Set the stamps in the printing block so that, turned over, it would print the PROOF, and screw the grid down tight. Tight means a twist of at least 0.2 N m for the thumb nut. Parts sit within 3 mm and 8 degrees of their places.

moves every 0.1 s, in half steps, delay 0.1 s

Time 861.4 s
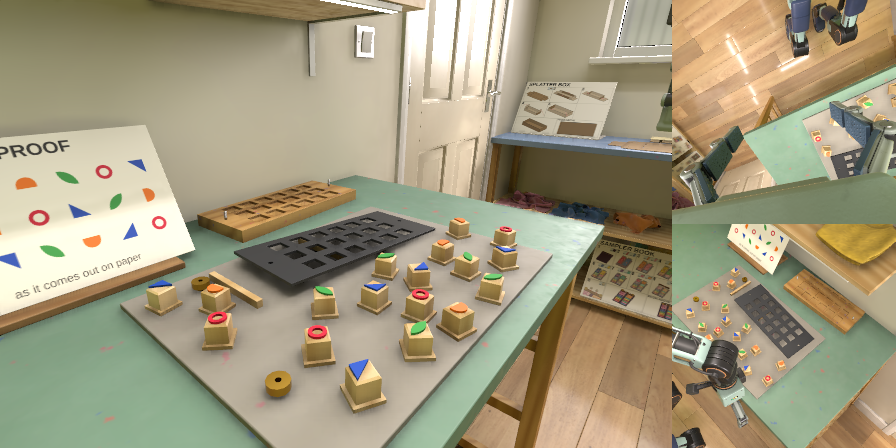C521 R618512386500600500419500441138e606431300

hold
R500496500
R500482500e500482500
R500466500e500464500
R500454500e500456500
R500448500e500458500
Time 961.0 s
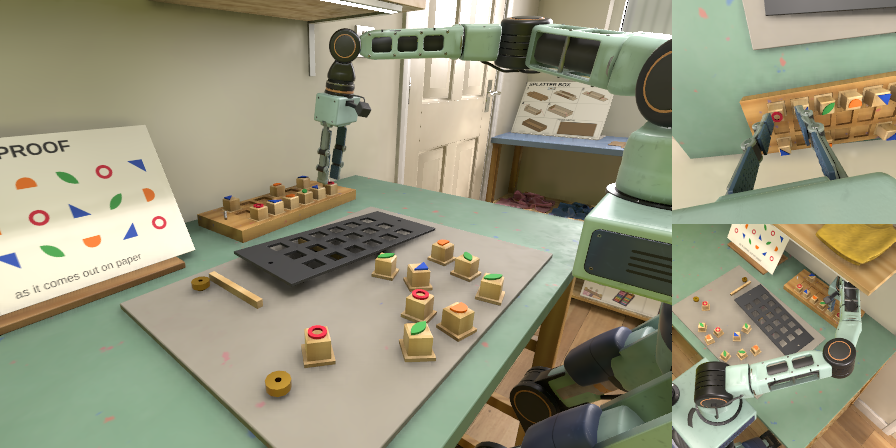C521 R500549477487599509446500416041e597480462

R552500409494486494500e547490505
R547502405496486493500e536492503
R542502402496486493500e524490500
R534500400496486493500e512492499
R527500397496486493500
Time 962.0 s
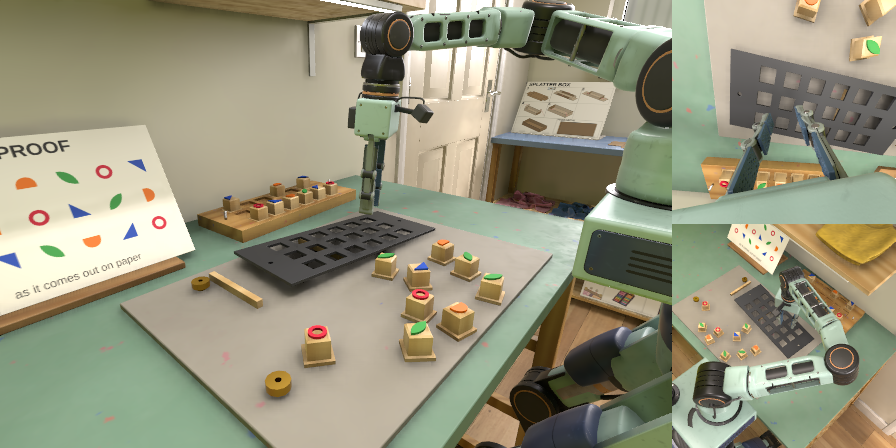C521 R517549422494600502470501405041e599473461

R506500395497486495500e445492486
R506500395498486497500e439492481
R506500395498486497500e434492477
R506500395498486497500e429494473
R505502393498486497500e426494468
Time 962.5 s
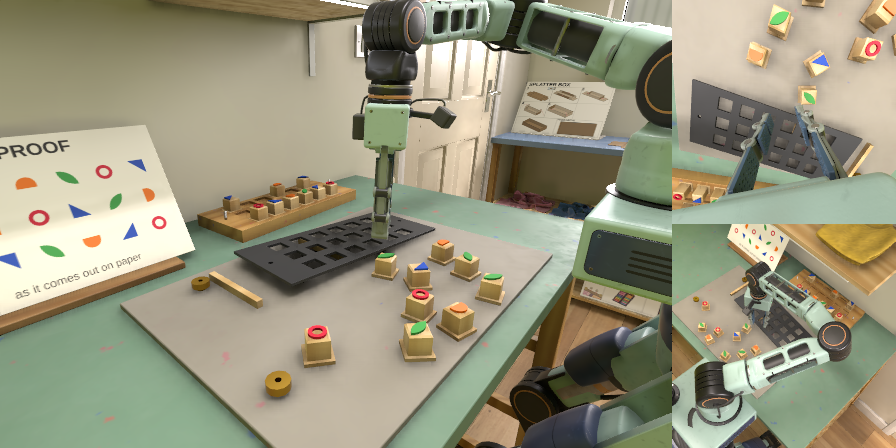C521 R518550394498600501483501402041e581471456

R505502393498486497500e424492462
R508500393498486497500e423496458
R507498396497488499500e426494451
R506500395498488501500e426494444
R507502396498486501500e427496438
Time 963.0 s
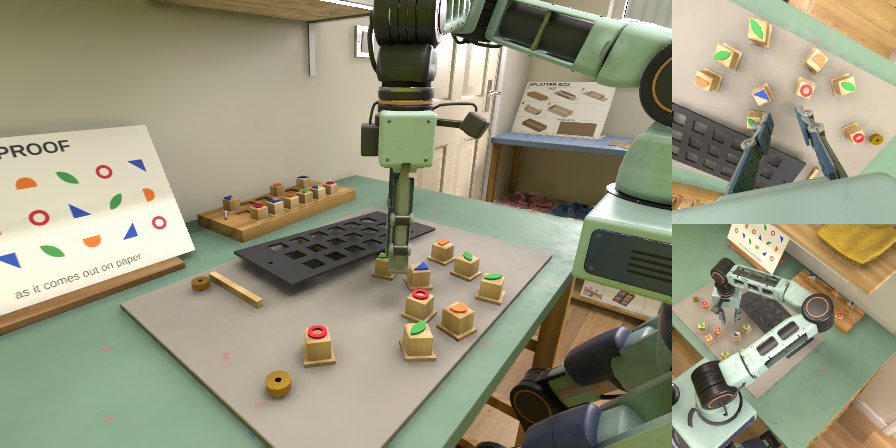C521 R520550365499600501495500400041e559468442

R507504396497486499500e428498433
R505506407497490499500e438500436
R505510425500494500500e450502444
R504510449498496501500
R503508472
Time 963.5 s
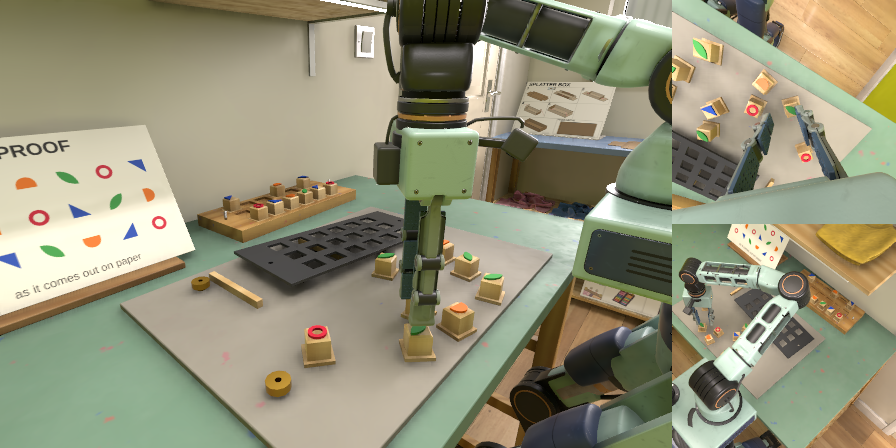C521 R521552342499600500504500400041e544468426

R501506490
hold
hold
hold
R500514500
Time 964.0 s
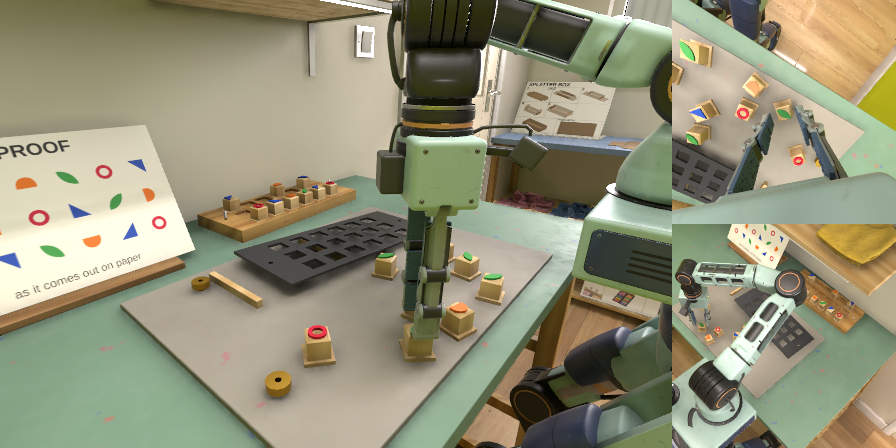C521 R522553341499600499504500400041e543468425

R500528500500502500500
R500532500
R500530500e492520498
R500518500
R500508500
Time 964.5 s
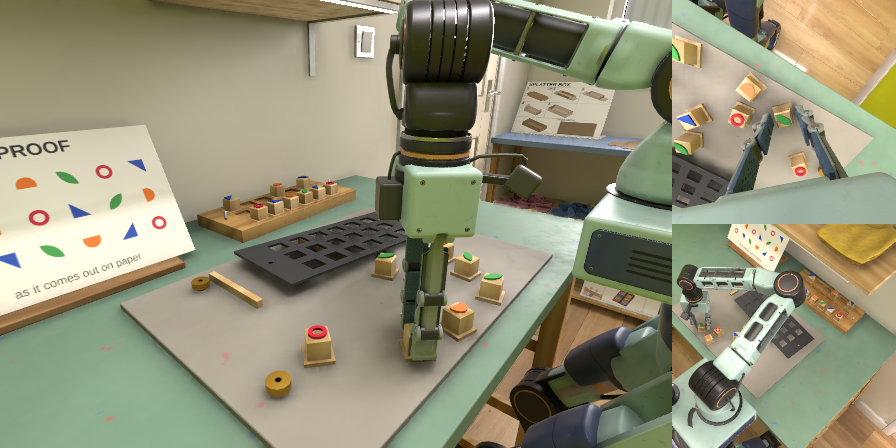C521 R521560340499600500503500400041e541472425

R500502500500500500500
hold
R498500501500500500473
hold
hold
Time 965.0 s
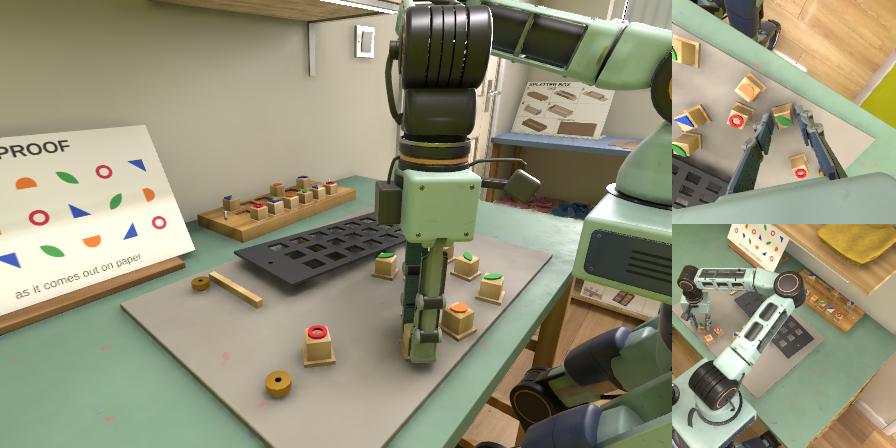C521 R521560341499600500503500400029e541472425

hold
hold
hold
R502496499
R500478500
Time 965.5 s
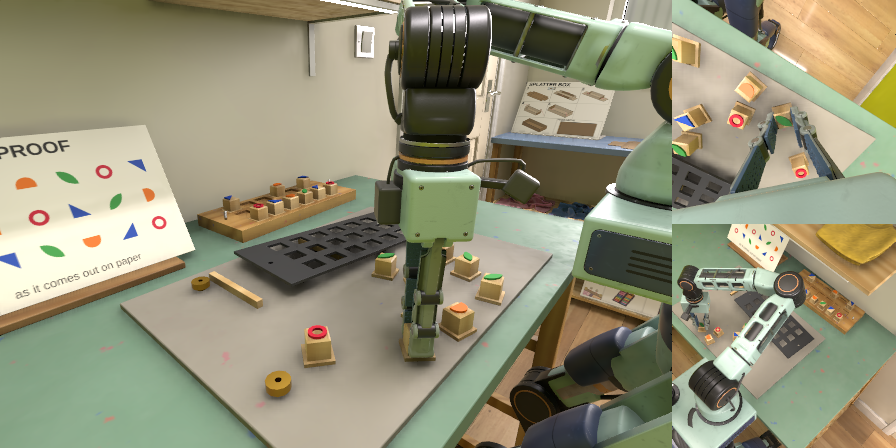C521 R521560340499600500503500400024e541472425

R498460504
R493450519500498500500e520480515
R486450536500496500500e527486525
R474464561499492498500e536498543
R464482582501488497500e544508555
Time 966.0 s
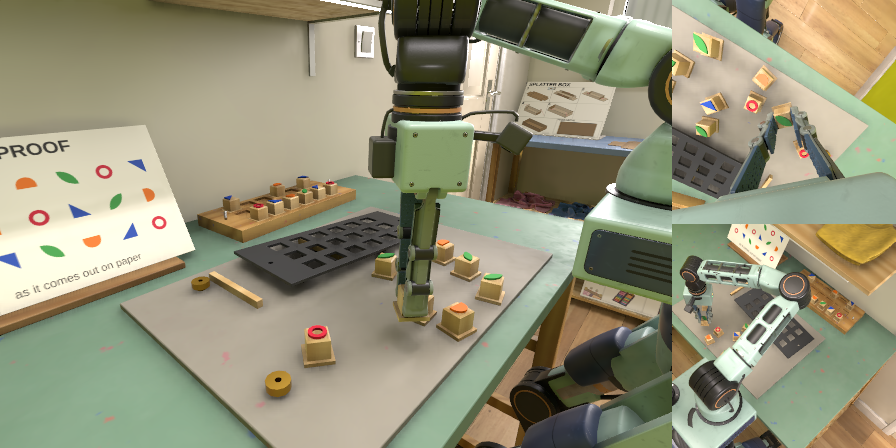C521 R518548348499600499506499400024e548468431

R458496596502484499500e547514555
R457500597501484502500e547518552
R458500598501484502500e543520546
R456500600503482501500e540520541
R458500598503482501500e538516535
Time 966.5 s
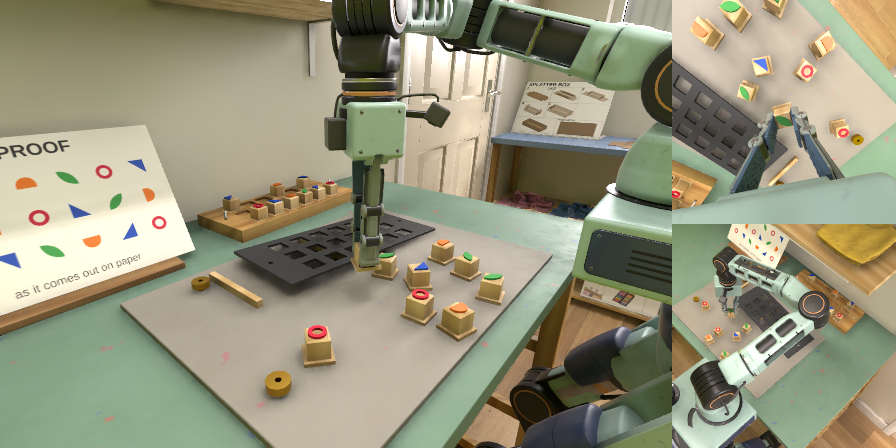C521 R507547375500600499522499402024e561473445

R459500597501484502500e535512527
R459500600501484502500e530514523
R458500598501484502500e525514519
R457500597503484501500e516512513
R457500597503484501500e512512511
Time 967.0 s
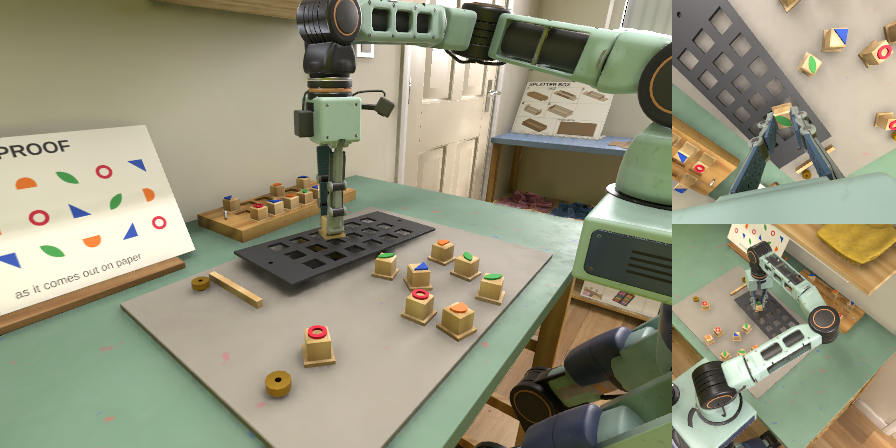C521 R495547402500600499537499407024e569478452

R456500600501482502500e507510507
R458500598501482502500e506510506
R458500598501484502500e499514503
R457500597503484501500e491512497
R458500596503484501500e486508493
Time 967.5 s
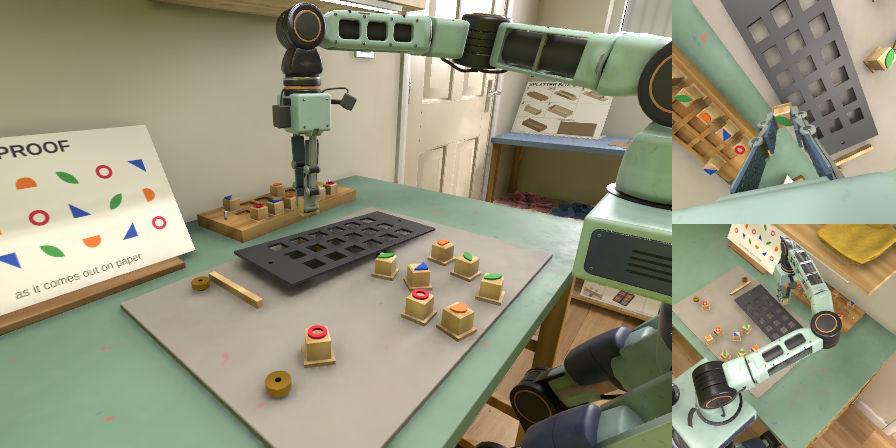C521 R484547429500600498551499414024e569481453

R461500596502484503500e487510495
R467500602502482503500e487512495
R471500604503482501500e482508488
R478500604503484501500e481504486
R489500606504484502500e479506490
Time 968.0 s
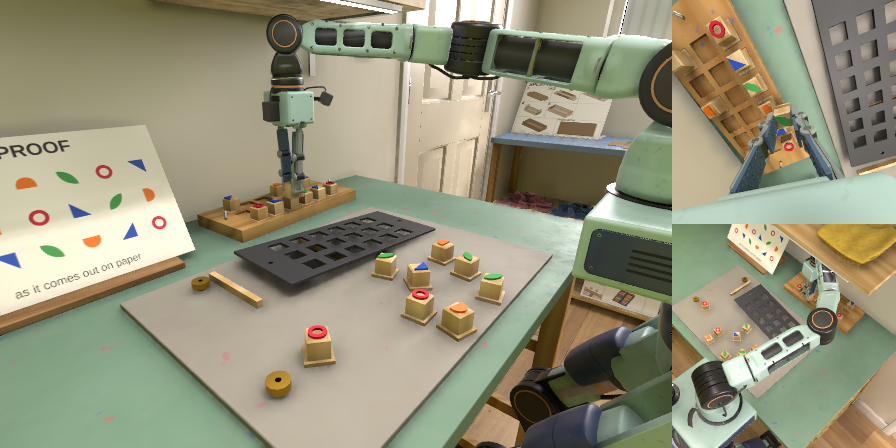C521 R476547457500600498564499423024e563484450

R502500607502482503500e489510495
R513500605501482502500
R528504599503484501500
R540508589503486501500
R544514572503490501500
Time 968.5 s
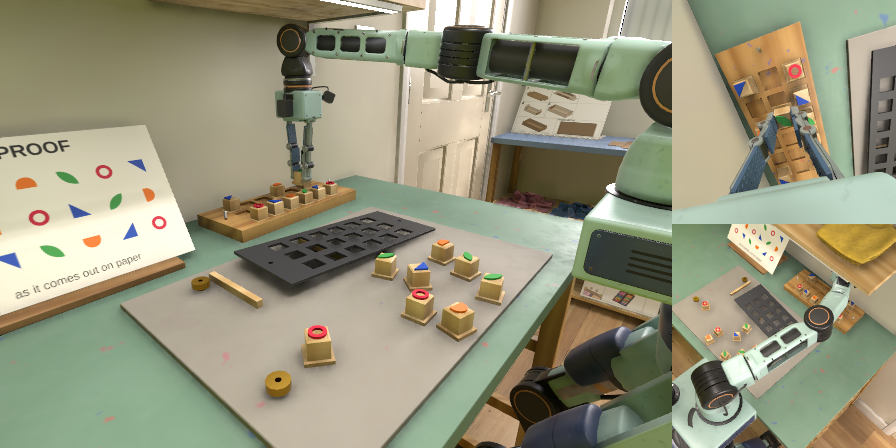C521 R482548484500600498575499434024e562486449

R538522556503494501500
R523522530
R512516514e513514508
R503508505500500500500
hold
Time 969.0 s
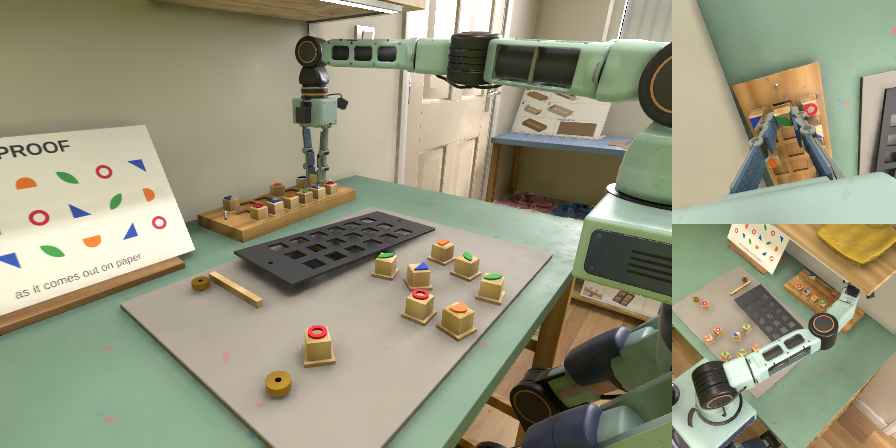C521 R488553493499600499577500436024e566489452

hold
hold
R499504498
R499510498
R500516500
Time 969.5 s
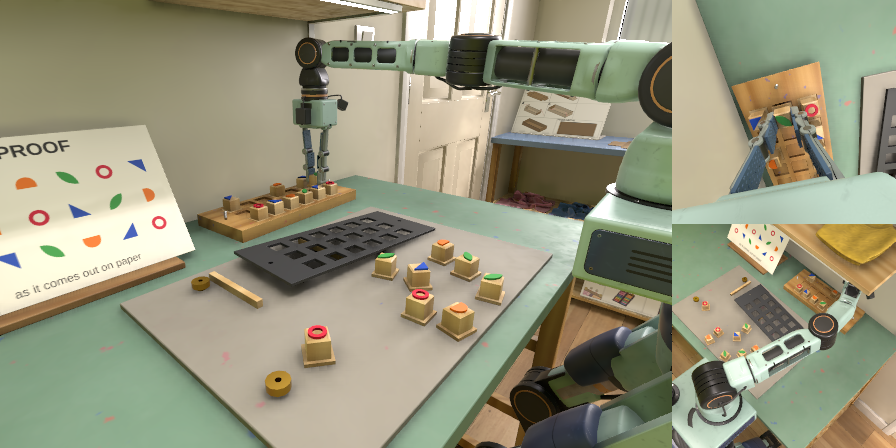C521 R488554493499600499577500436024e566489452

R500514500
R500512500
R500510500
hold
R500502500
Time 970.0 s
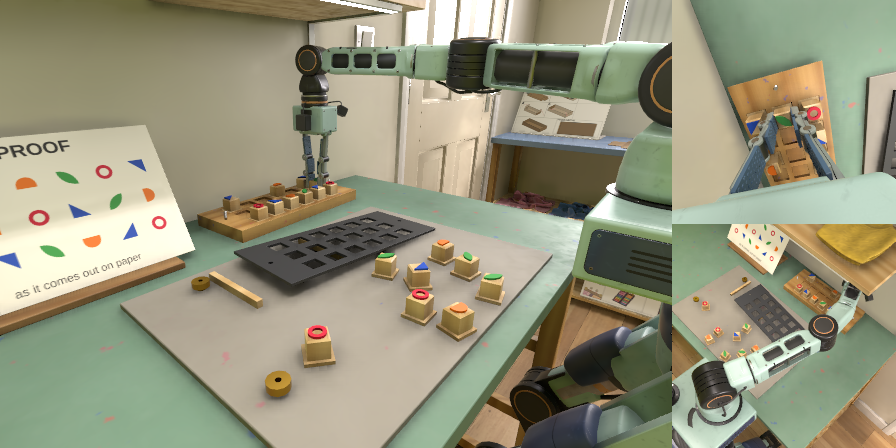C521 R488557493499600499577500436024e566491453

hold
hold
R500500500500500500510
R500500500500500500508
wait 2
R500492500
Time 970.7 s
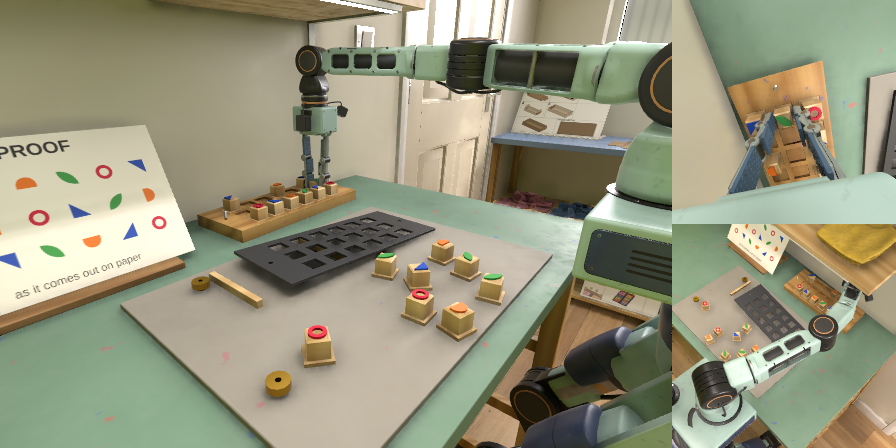C521 R488557493499600499577500436033e566491453

R500478500
R500464500
R500458500
R503466493
R507480486500498500500
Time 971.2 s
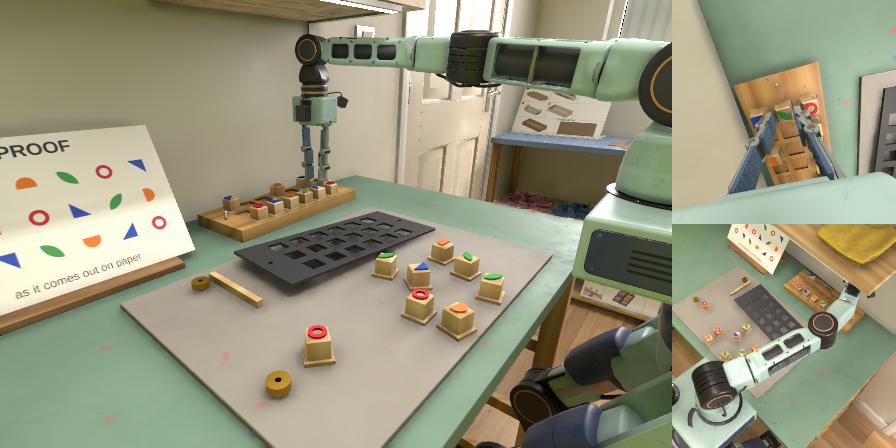C521 R488550493499600499577500436033e566486452

R519492468498490501508e544500526
R533498442497478502500
R546500421497470502500
R551500408494464502500e579498531
R552500402491460501500e572504524
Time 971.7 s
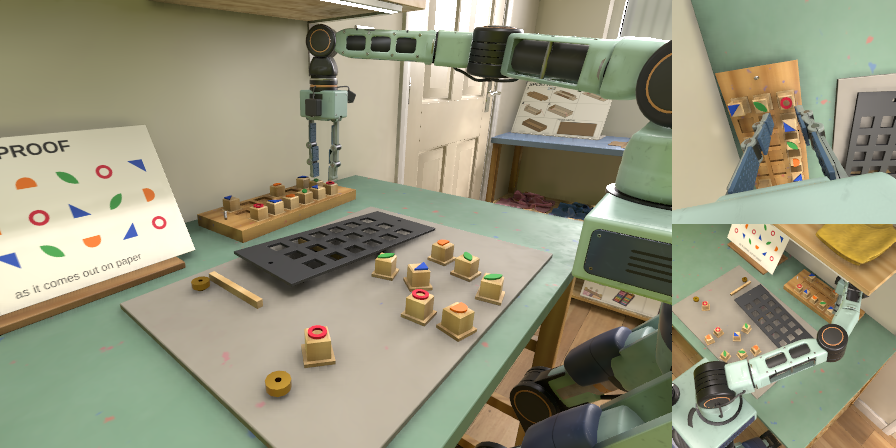C521 R496548478498600499587501451041e585485460

R551500403491458501500e563506518
R552500405489458502500e551510514
R550500406488458501500e546512510
R552500405487458499500e536510507
R551498403487458499500e528510505
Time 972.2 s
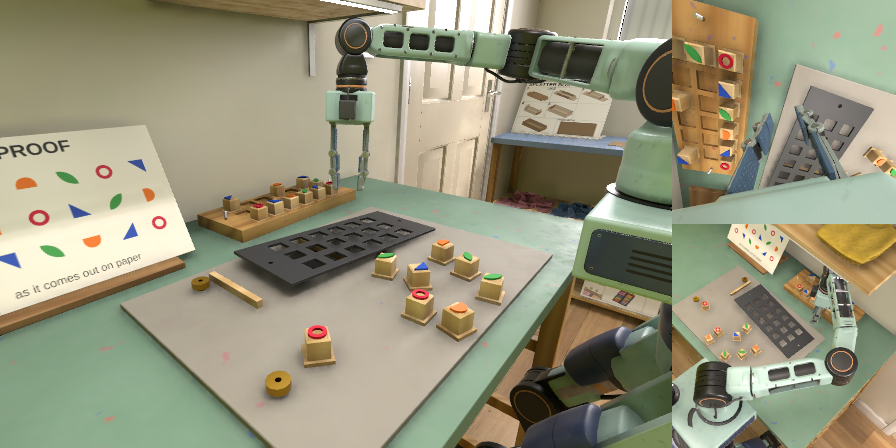C521 R510548452497600491599502488041e600487464

R551500403486458497500e522512504
R551500403486458497500e515518504
R551500403488458496500e507518503
R551500403489458495500e498512501
R549500402489458495500e490510499
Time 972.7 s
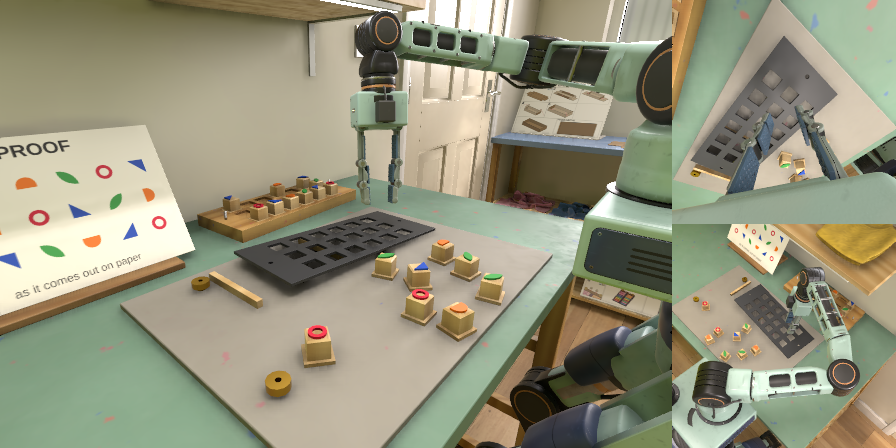C521 R523547426504598482596501526041e604490465

R549500404491460497500e484510498
R549500402492458496500e474510498
R549500402494458494500e467508498
R549500402495458496500e457502493
R551500403496458498500e450502490
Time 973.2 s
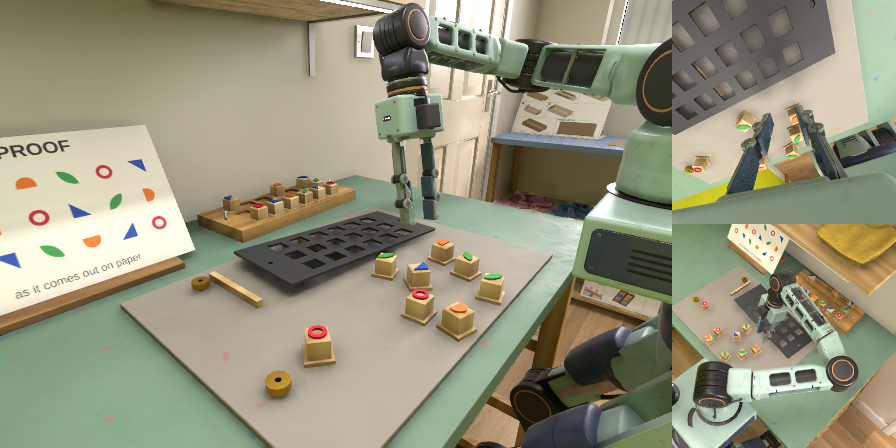C521 R537548400514597481579500561041e597491464

R549500404496460498500e439500485
R549504404498462497500e430498482
R544510415499468498500e429502478
R537516427497478499500
R525516452497490499500
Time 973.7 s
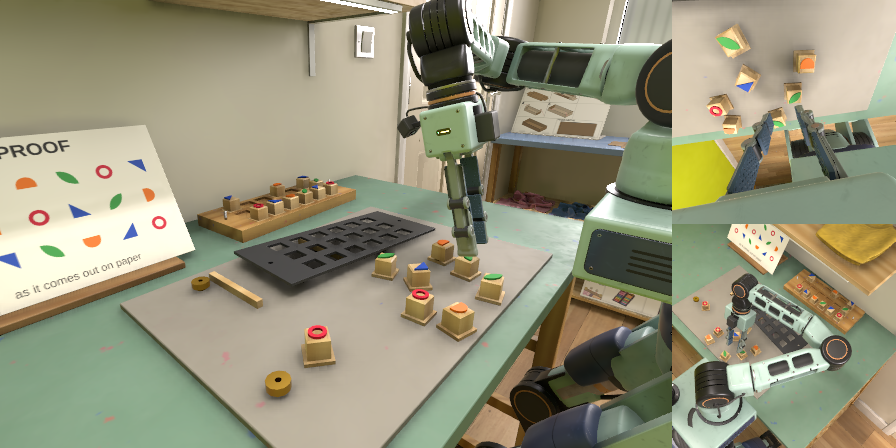C521 R550549375521597487554500584041e579490459

R513514472
R505510489
hold
hold
hold
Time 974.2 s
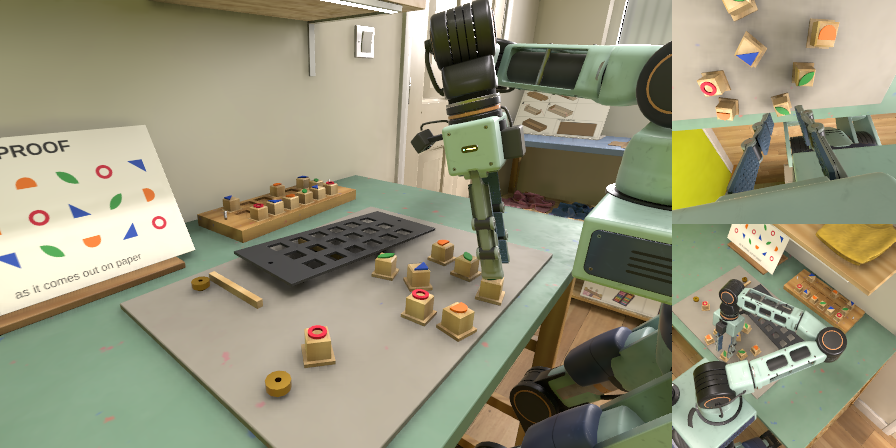C521 R553552370521597487552500585041e577491458

R497516499
R497530499
R500534500
R500528500
R500518500e500516500
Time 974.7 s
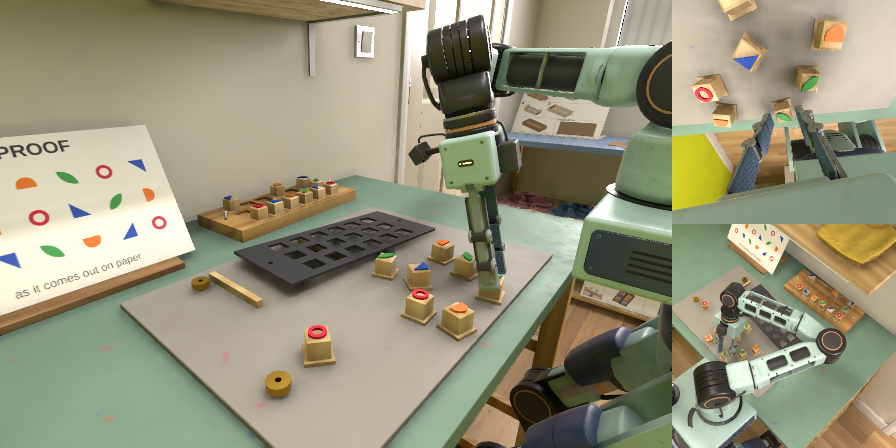C521 R552558370522597486552500585041e576494458

hold
hold
R500500500
R500500500500500500473
hold
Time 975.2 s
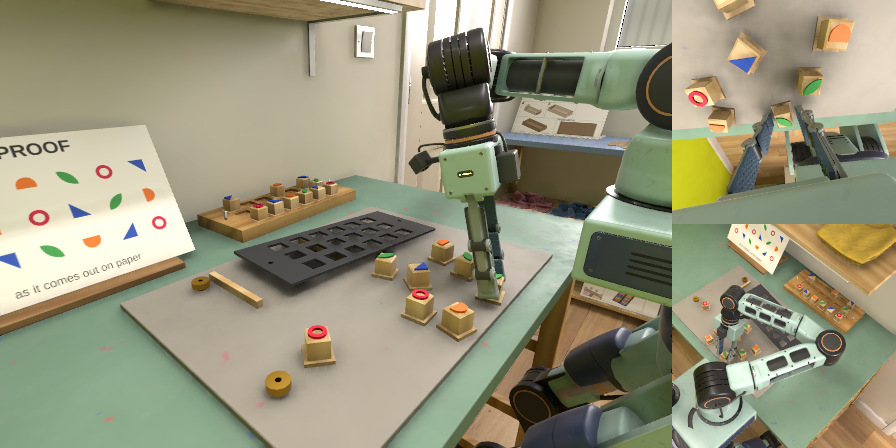C521 R552559370522597486552500585040e576495458

hold
hold
hold
hold
hold
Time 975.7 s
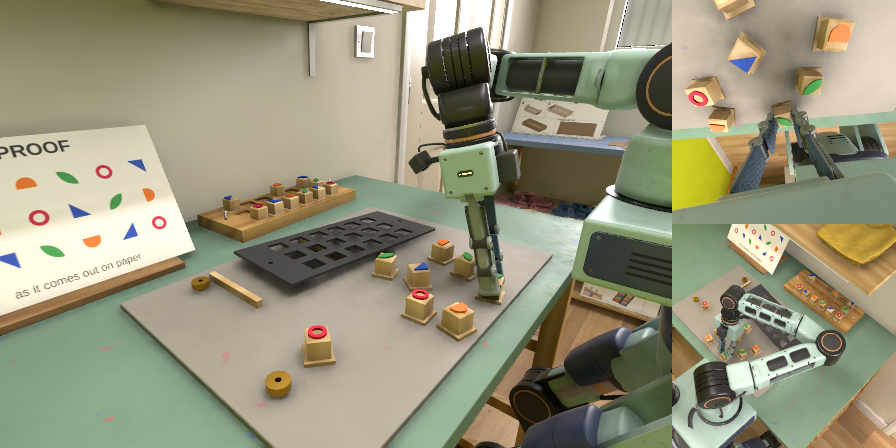C521 R552559370522597486552500585024e576495458

hold
R500480500
R498460501
R494448509
R488450518e509482503
R481466529
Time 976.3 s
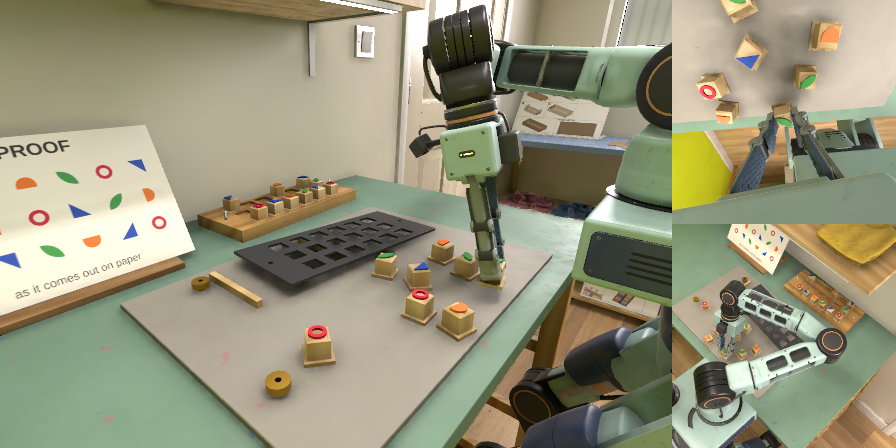C521 R551551371521597487552501585024e578490458

R475484538
R470494545
R470498545
R471500543e516506506
R471500543e512506504
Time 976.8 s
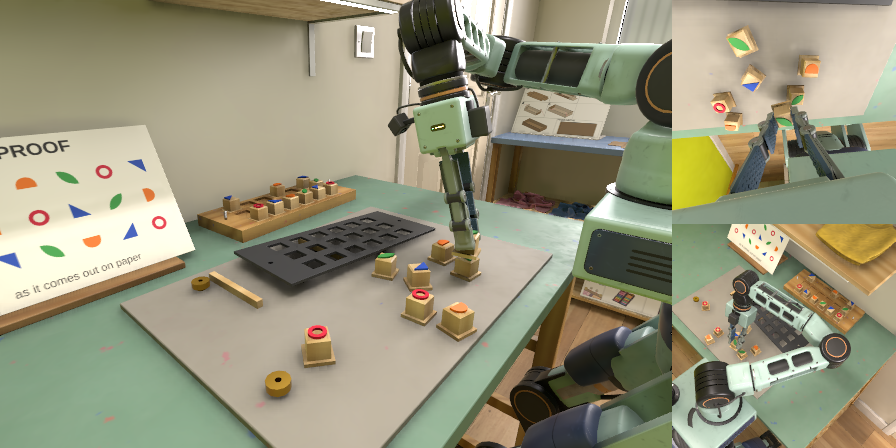C521 R544547382522597486552501585024e583491461

R470502545e518486505
R470502545e519470504
R471500546
R470498545
R470500545
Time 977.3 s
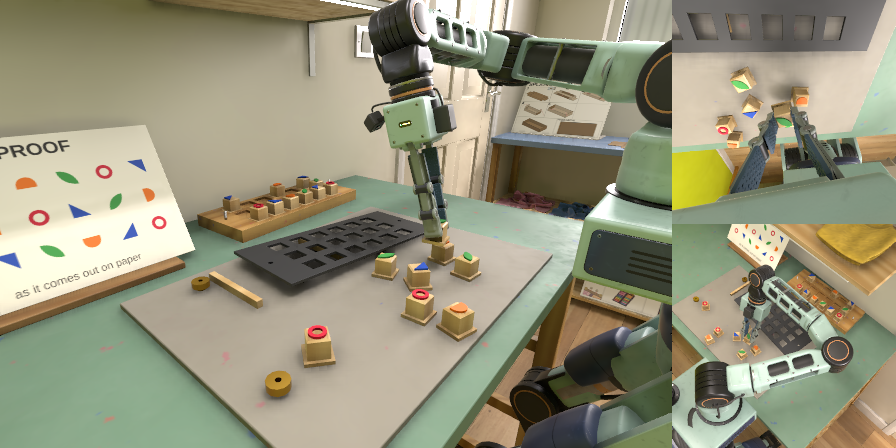C521 R536547394522597486552501585024e587487461

R470500545e507480500
R470500545e505468497
R471500543e503478498
R471500543e503496501
R470500545
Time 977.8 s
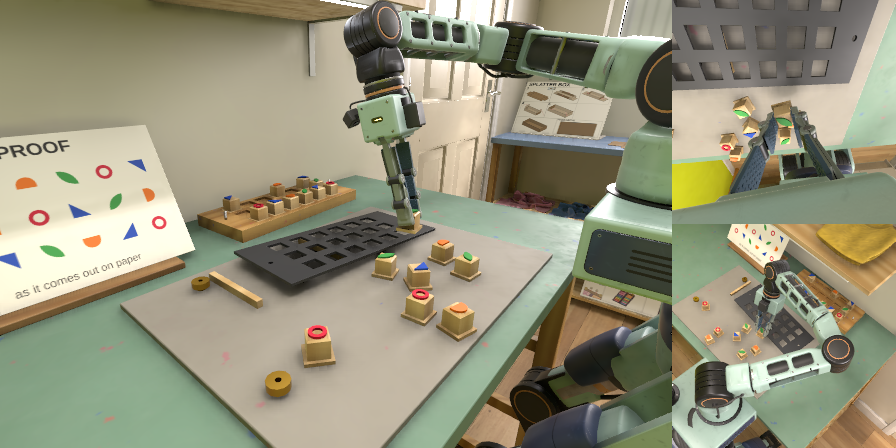C521 R528547406522597486552501585024e588483461

R470500545
R470500545e495484496
R470500545e496470493
R470498545
R470500545
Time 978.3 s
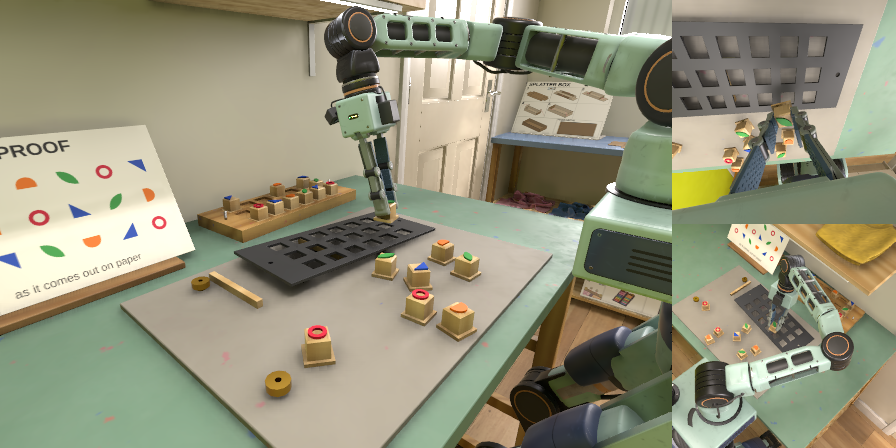C521 R520547419522596486552501586024e586480460

R471500543
R471500543501502502500
R471500543501506502500
R471500546501526502500e496510501
R471500546501546502500
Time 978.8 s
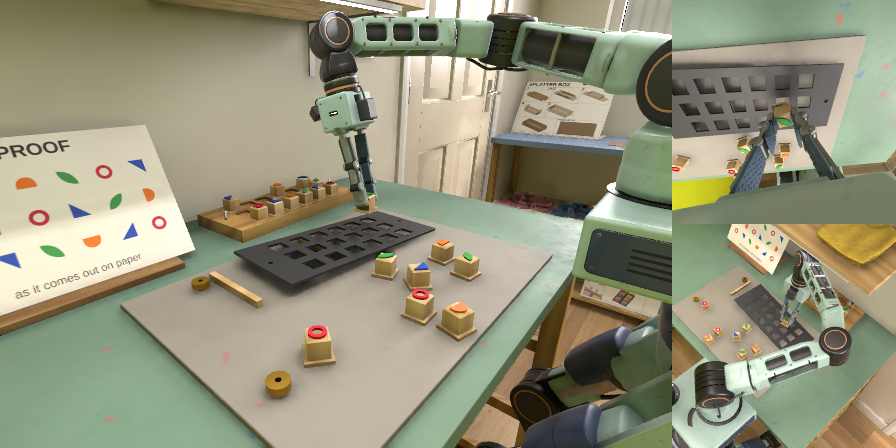C521 R512547431521597485556501583024e583481459

R471500546500560500500
R472500545500570500500
R472500545503570501500e515500504
R472498545501572502500e516502506
R471500543500572500500e515500504
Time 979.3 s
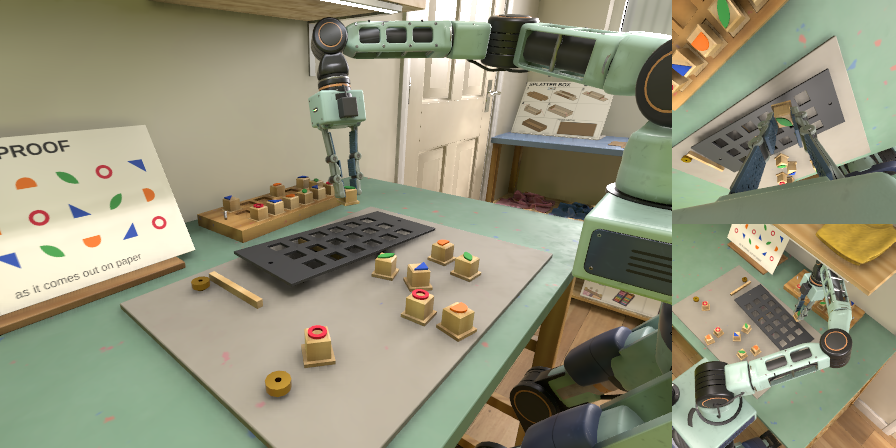C521 R504547443509597476593501537024e586481460

R472500545500572500500e515498504
R472500545501572502500
R471500543501572502500
R471500543500572500500
R474500544500570500500e508492502
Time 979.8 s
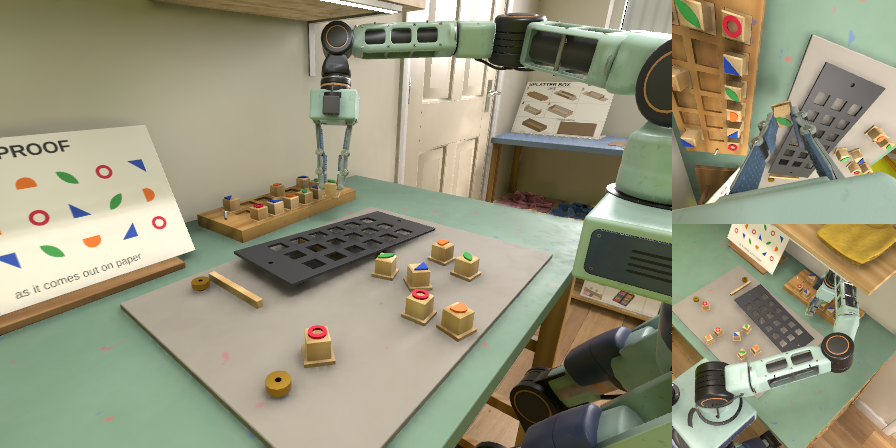C521 R496547455491596475595500469024e590479461

R472498545501572502500e508492502
R471500543501572502500e504488499
R471500543500574500500e502484496
R472500541500572500500e497484495
R471498543501572502500
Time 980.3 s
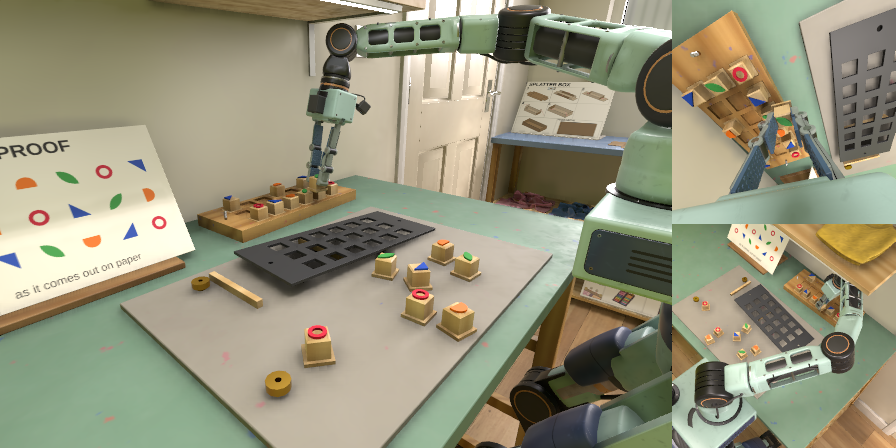C521 R489547468478596485553499415024e590475460

R470498542501570502500
R471500543500572500500
R470500542500574500500e468482485
R470500542502574499500e464488483
R470500542502572499500
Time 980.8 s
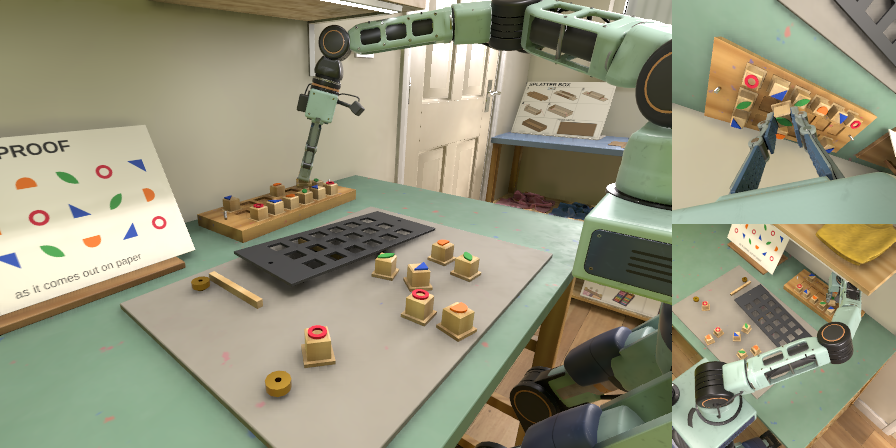C521 R480547479474596502488499401024e583471456

R470504542500570500500
R466502535503564501500
R500500500500502500500
hold
hold
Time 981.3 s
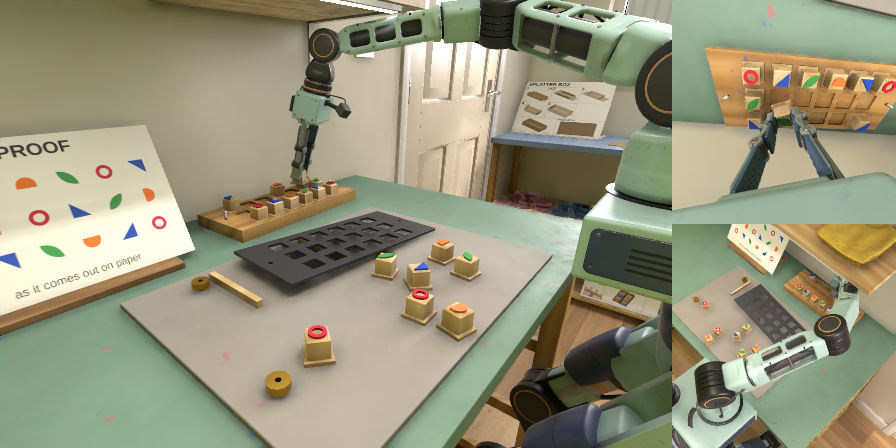C521 R478548484476597508465499406024e580470455

hold
hold
Re502510503
Re505528511
R502502499e507546517
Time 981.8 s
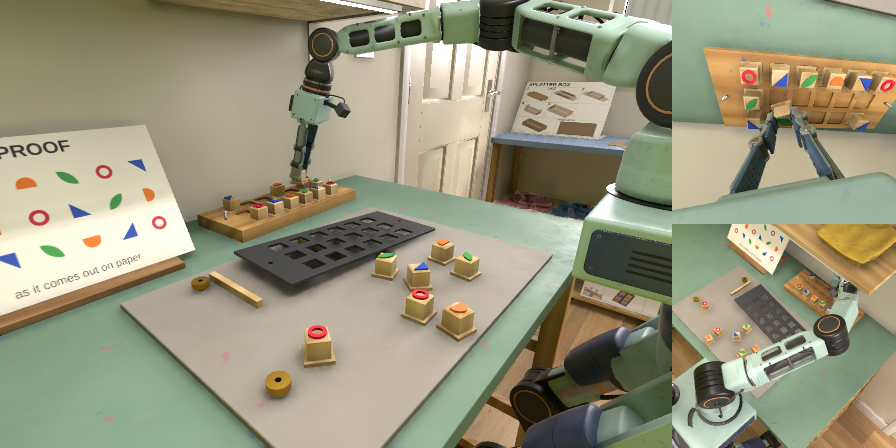C521 R478547483476597508466499406024e580473456

Re507554517
Re507556514
Re501558512
R499500498e493556507
Re495544503
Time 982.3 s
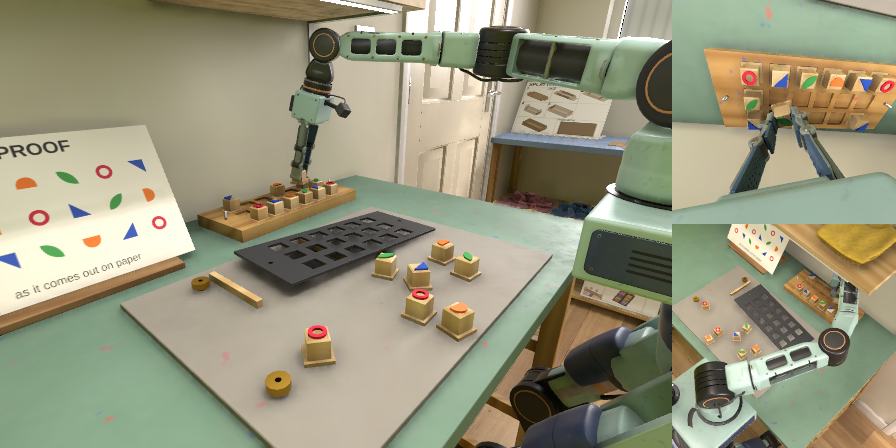C521 R478548483476597507466498406024e581488459

hold
R500500500
hold
hold
R500498500503500501500
R498496501
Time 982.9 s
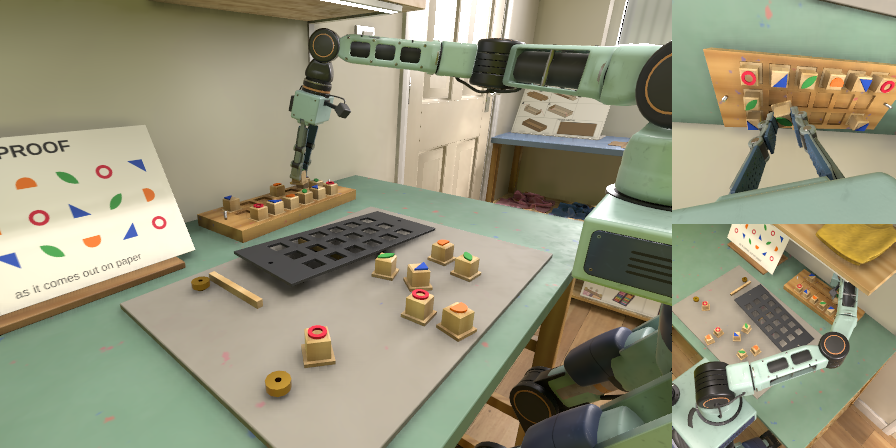C521 R478547483476597508466499406024e581490460

R498496504501502502500
R493496507500506500500
R490496514500518500500
R485498517500530500500
R482500520501534502500
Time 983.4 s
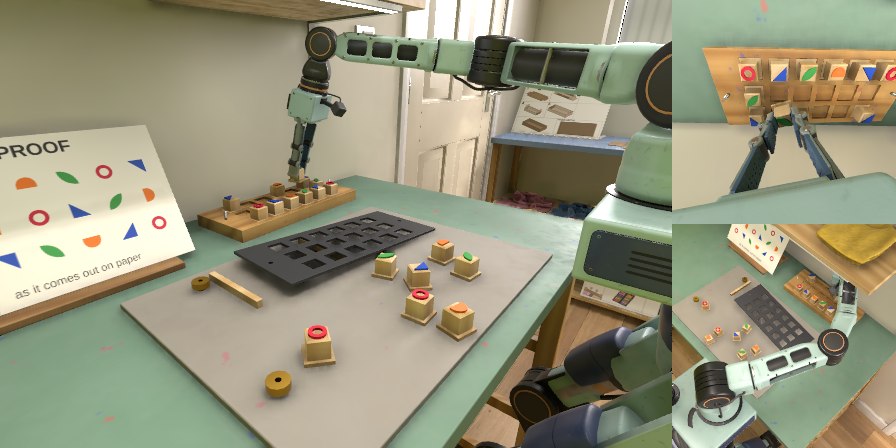C521 R476547486477597512454499411024e578489458

R480500521501534502500e469502487
R485500520500526500500
R488500515502516499500
R494498509
R496500505501502502500
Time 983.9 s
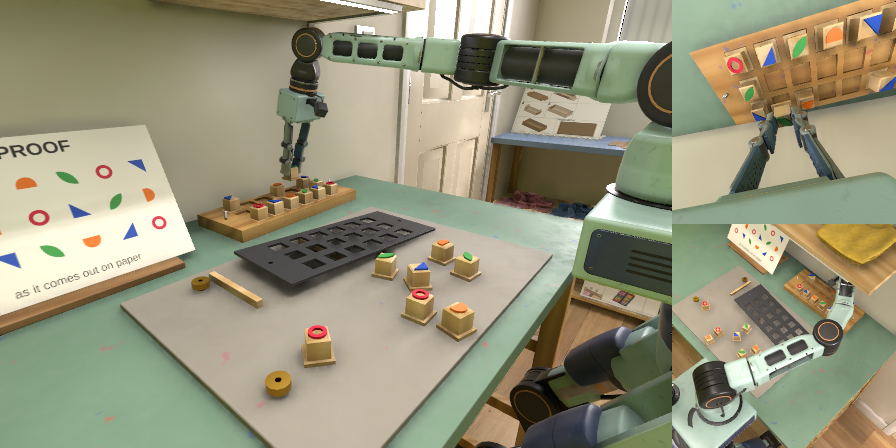C521 R472547490480597516437500423024e571489455

hold
hold
hold
R500506500
R502516499
R502524499
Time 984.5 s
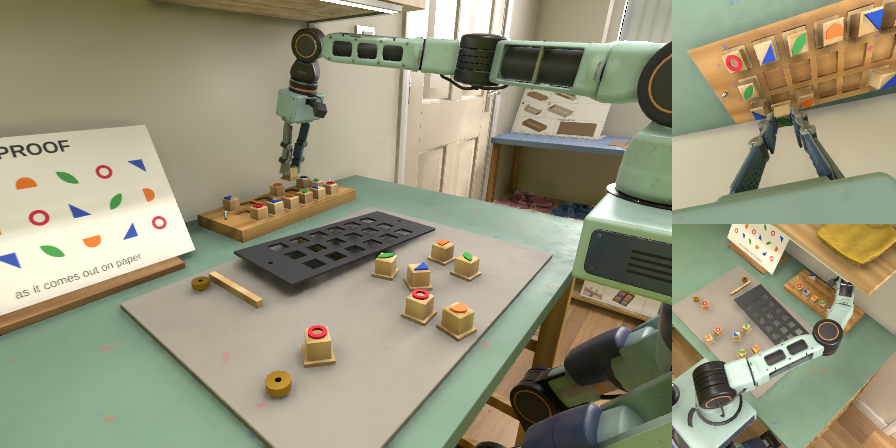C521 R472548491479596516436499423024e571490455

R500526500
R499526498
R499522498
R500516500
R500512500
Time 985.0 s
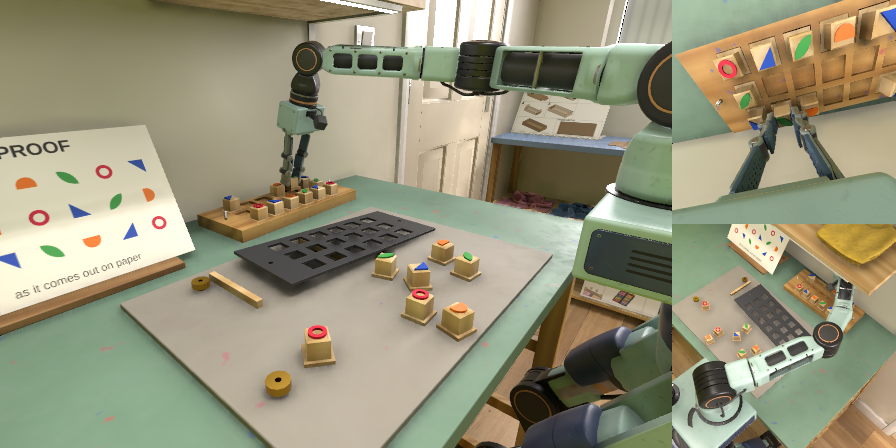C521 R472554491479596516436499423024e572492456

R500510500
R500510500
hold
hold
hold
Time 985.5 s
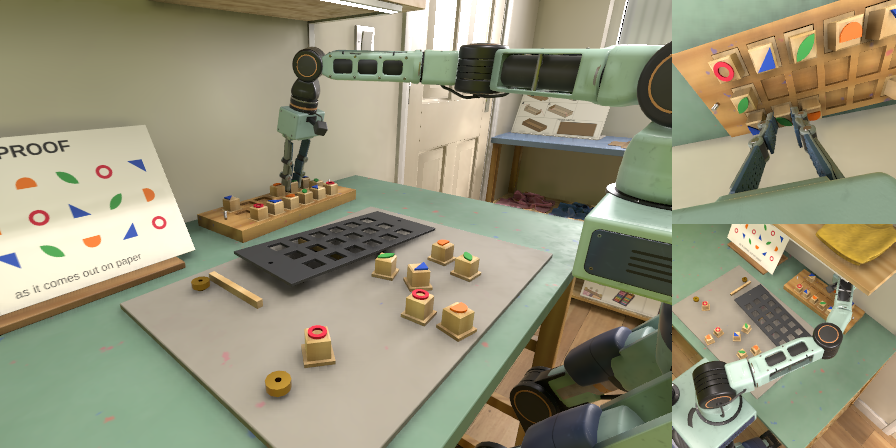C521 R472556491479596516436499423024e572493456

hold
R501502502
hold
hold
R501502502499500498510
R501502502499500498508
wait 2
R500494500
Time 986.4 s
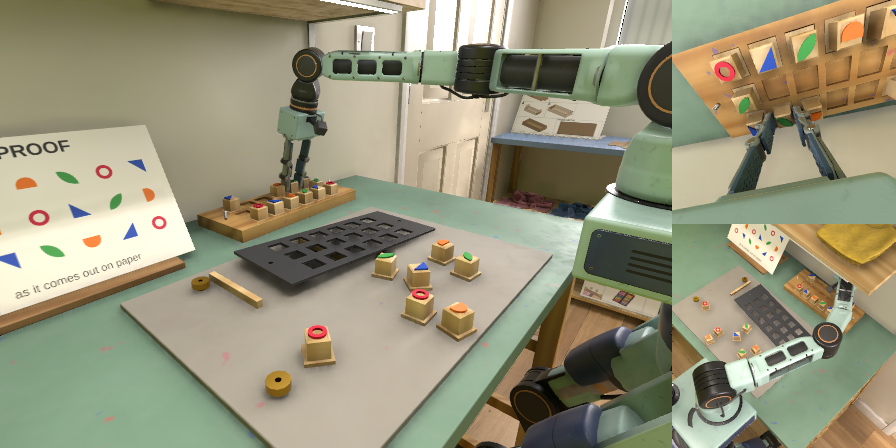C521 R472557491480597516436499423033e571493456

R500480500e497498499
R499468498
R499466498
R503470493
R507482486
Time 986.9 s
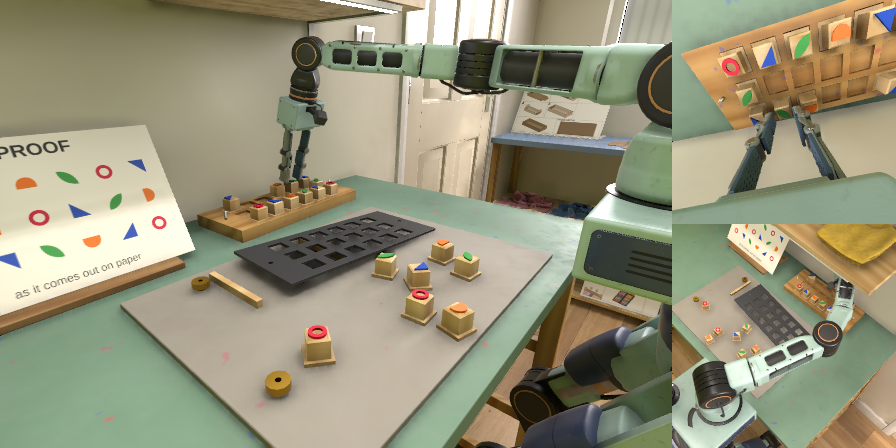C521 R473549490480597516436499423033e571490455

R517494464500502500508
R530498437499504498500e544496519
R540498415498504497500e544496519
R544500405497506495500e539494515
R546502399494508494500e534490511
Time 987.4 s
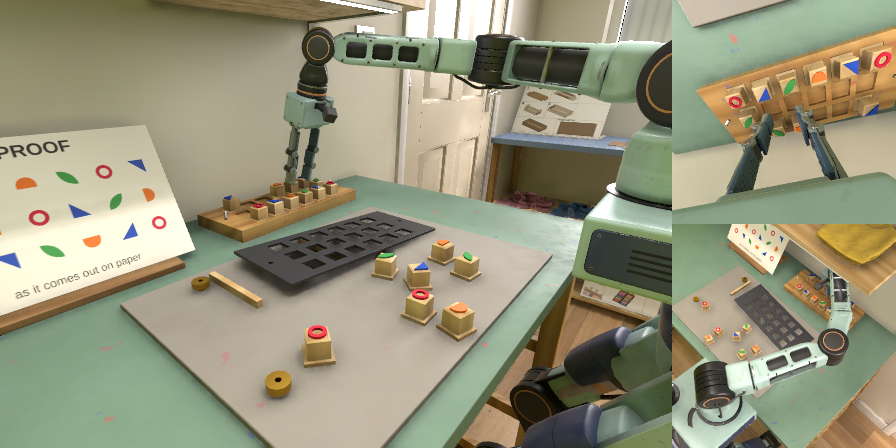C521 R481548473481597516434500425041e582488460

R547502398494506494500e524492508
R547502398493506493500e518494505
R546502399492506491500e508494502
R546500399492508491500e503496501
R547500401492508491500e500498500
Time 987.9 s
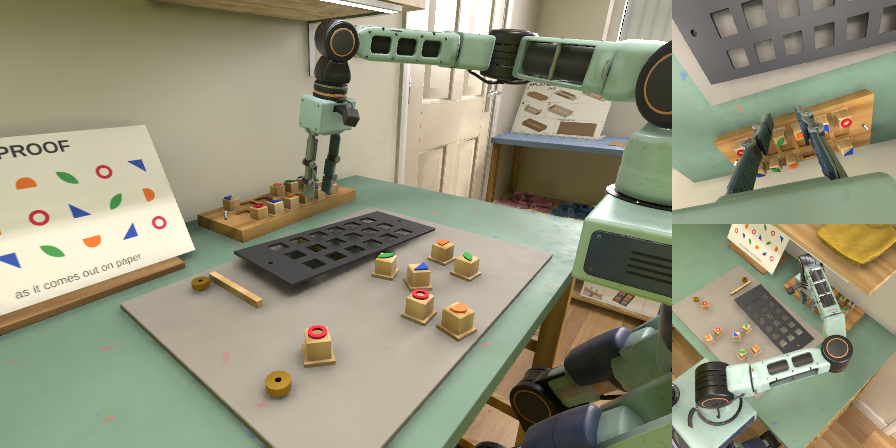C521 R493549445487598513429500429041e587486461

R546502399490506492500e493496497
R546502399490506492500e493496497
R546500397490506492500e488500496
R546500399492506491500e481498493
R546502399493508493500e477496491
